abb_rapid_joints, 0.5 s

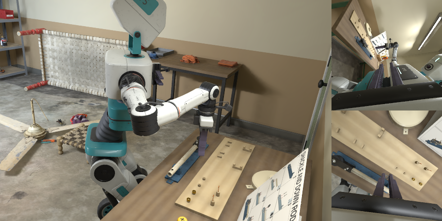R joints 121 90 -111 125 -85 99 48, 321 -400 111, 0 -1 -100, -23 -97 1, 14. L joints -24 33 36 140 -45 82 -146, 232 149 240, 5 -100 0, -1 0 100, 24. Torso joints 297. Base. Camera -31 -1369 701, 18 91 -38, 98 -17 6
T_ROB_R: MoveAbsJ [120.9,90.5,-110.8,125.3,-84.9,99.0,48.2], vmax, fine, tool0;
T_ROB_R: g_MoveTo 14.3;
T_ROB_L: MoveAbsJ [-23.5,32.9,36.0,139.5,-45.0,82.3,-145.5], vmax, fine, tool0;
T_ROB_L: g_MoveTo 23.6;
Set_torso [296.6];
Set_base [0.0,0.0,0.0];

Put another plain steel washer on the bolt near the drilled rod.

T_ROB_R: MoveAbsJ [120.3,65.6,-112.7,127.4,-77.2,87.1,51.0], vmax, fine, tool0;
T_ROB_R: g_MoveTo 9.5;
T_ROB_L: MoveAbsJ [-23.4,33.0,36.1,139.6,-44.9,82.2,-145.3], vmax, fine, tool0;
Set_torso [295.6];
Set_base [-0.1,0.0,0.0];
